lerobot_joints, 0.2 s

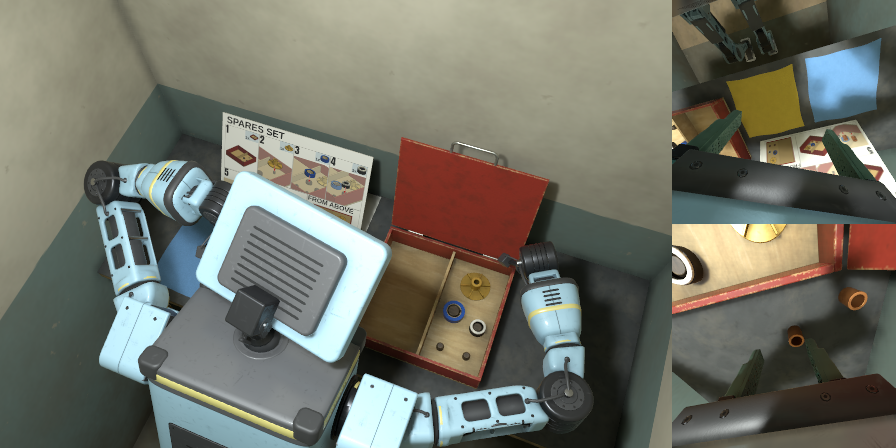R joints 109 67 -91 93 -103 90 -63, 502 -479 103, 0 -21 -98, 100 -1 0, 58. L joints 129 44 -68 133 121 -104 67, 298 169 313, 0 -1 -100, 48 88 -1, 110. Torso joints 435. Base. Camera -157 -348 1591, 40 24 -88, 38 -92 -8
{"right_j1.pos": 108.7, "right_j2.pos": 66.7, "right_j3.pos": -91.1, "right_j4.pos": 92.9, "right_j5.pos": -102.8, "right_j6.pos": 89.8, "right_j7.pos": -62.6, "right_grip.pos": 53, "left_j1.pos": 128.7, "left_j2.pos": 44.3, "left_j3.pos": -68.2, "left_j4.pos": 133.5, "left_j5.pos": 121.2, "left_j6.pos": -104.4, "left_j7.pos": 66.9, "left_grip.pos": 100, "t1.pos": 435.2, "forward.pos": 0.0, "left.pos": 0.0, "turn_left.pos": 0.0}

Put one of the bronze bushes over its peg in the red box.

{"right_j1.pos": 107.4, "right_j2.pos": 65.3, "right_j3.pos": -91.0, "right_j4.pos": 86.8, "right_j5.pos": -102.6, "right_j6.pos": 87.1, "right_j7.pos": -67.5, "right_grip.pos": 53, "left_j1.pos": 128.7, "left_j2.pos": 44.3, "left_j3.pos": -68.2, "left_j4.pos": 133.5, "left_j5.pos": 121.2, "left_j6.pos": -104.4, "left_j7.pos": 67.0, "left_grip.pos": 100, "t1.pos": 435.2, "forward.pos": 0.0, "left.pos": 0.0, "turn_left.pos": 0.0}
